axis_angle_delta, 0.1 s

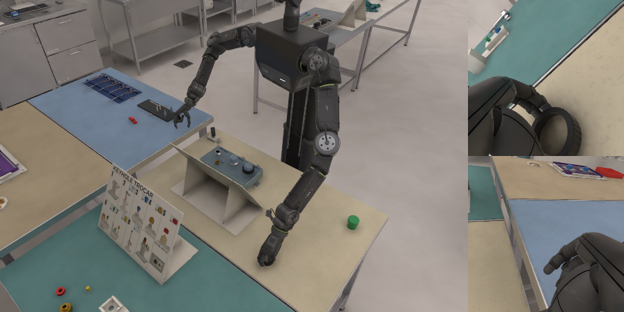R 439 -331 161, 22 41 -88, 88 -47 0, 32, tips 13 8 104, 13 70 105, 5 37 62, -8 34 55, -18 33 50. L 529 451 15, 0 0 -100, -97 -23 0, 52, tips 13 -7 104, 20 -72 105, 5 -72 105, -8 -34 49, -18 -34 44. Base. Camera 1054 987 1154, -44 -62 -64, -81 59 -2

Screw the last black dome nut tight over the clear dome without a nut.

right position: 0.0 0.0 0.0; thumb: 0.0 0.0 0.0; index: 0.0 0.1 0.0; middle: 0.0 0.0 0.0; ring: 0.0 0.0 0.0; little: 0.0 0.0 -0.1
left position: 0.0 0.0 0.6; gripper: 3.8; thumb: 0.1 -2.1 -0.3; index: -0.1 1.0 -0.1; middle: 0.0 1.1 -0.2; ring: 0.0 0.0 0.0; little: 0.0 0.0 0.0
base: 0.0 0.0 0.0
